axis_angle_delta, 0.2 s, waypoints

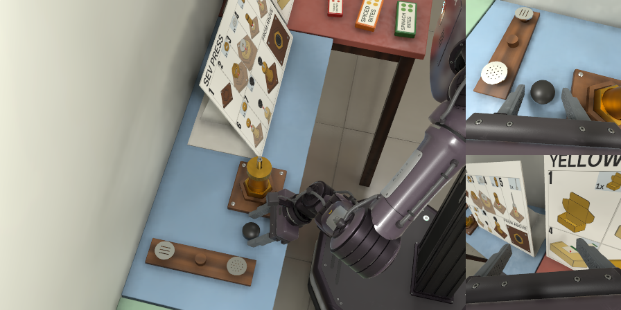R 462 -483 208, 54 54 -65, 52 -82 -25, 110. L 426 254 37, 66 12 -74, 17 -98 0, 62. Camera 329 955 1500, 11 -52 -85, -97 -22 1

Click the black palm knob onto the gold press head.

right position: 0.0 0.0 0.0
left position: 0.6 0.1 -1.1; rotation: -0.58 0.21 -0.79 0.2
